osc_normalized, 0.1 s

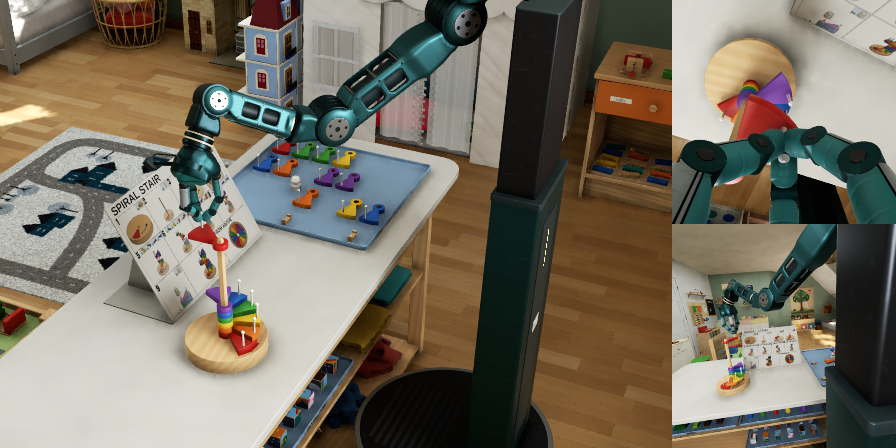R 454 445 308, 1 -4 -100, -10 -99 4, 0, tips 0 -6 152, 5 3 152, -8 5 152. Base. Camera -529 1862 1327, 37 -77 -52, -90 -43 1

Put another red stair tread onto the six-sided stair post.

[0.000, 0.000, -0.056, 0.000, 0.000, 0.000, 0.99, 0.000, 0.000, 0.000, 0.000, 0.000, 0.000, 0.000, 0.000, 0.000, 0.000, 0.000, 0.000]
